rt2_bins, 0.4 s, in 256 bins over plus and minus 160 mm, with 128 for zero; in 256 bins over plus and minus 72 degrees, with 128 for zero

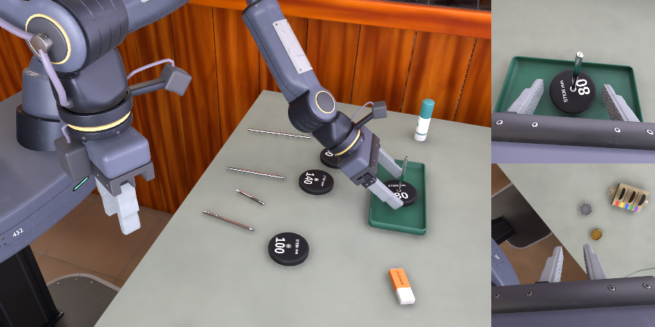R 440 -91 251, -1 0 -100, 93 -37 0, 30. L 665 379 25, 74 18 -65, 23 -97 0, 84. Camera 765 -372 628, -39 69 -61, 88 48 -2

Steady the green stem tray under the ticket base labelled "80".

0 128 128 128 128 128 128 186 93 120 169 128 128 128 59
